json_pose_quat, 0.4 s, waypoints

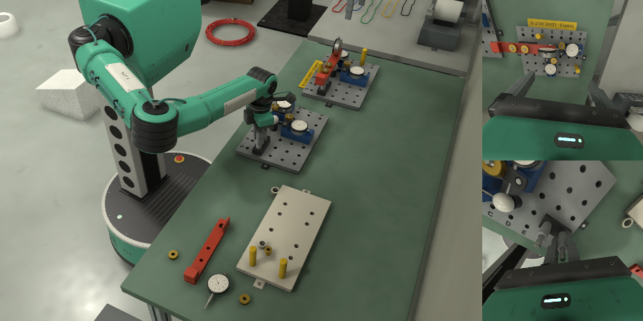R 502 -57 75, 0 0 -100, 78 -62 0, 17. L 551 502 273, 0 0 -100, 0 100 0, 110. Base. Camera 1019 -975 1028, -38 60 -71, 85 53 0
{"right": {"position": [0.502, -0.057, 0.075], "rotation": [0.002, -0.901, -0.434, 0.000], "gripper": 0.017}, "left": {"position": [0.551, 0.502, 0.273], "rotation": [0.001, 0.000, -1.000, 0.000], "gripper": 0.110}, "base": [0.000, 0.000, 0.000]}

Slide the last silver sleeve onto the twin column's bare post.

{"right": {"position": [0.502, -0.057, 0.076], "rotation": [0.001, -0.901, -0.434, 0.001], "gripper": 0.032}, "left": {"position": [0.551, 0.502, 0.272]}}
